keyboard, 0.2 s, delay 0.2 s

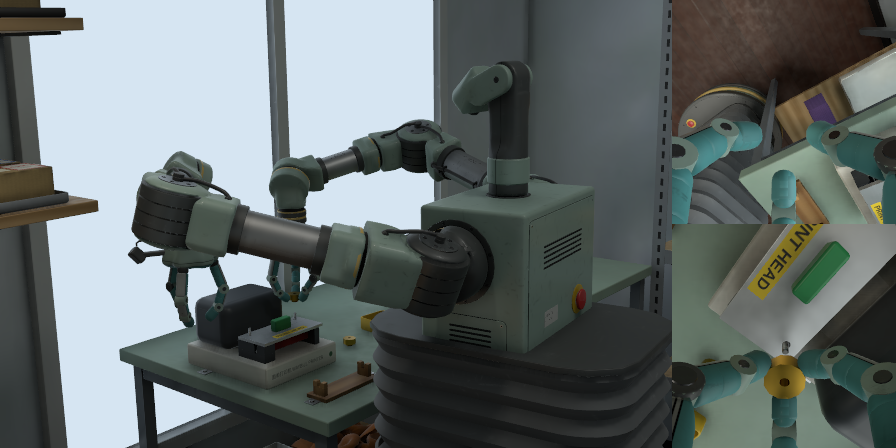R -99 518 1799, 0 100 0, -85 0 53, 22, tips 0 -19 146, 17 10 145, -16 10 146. L -257 463 1496, 0 100 0, -74 0 67, 36, tips 0 26 147, 22 -13 146, -22 -13 147. Base. Camera 658, -1 20 98, 100 3 0

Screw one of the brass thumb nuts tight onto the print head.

R> f1 w1 x15 L> w1 x1
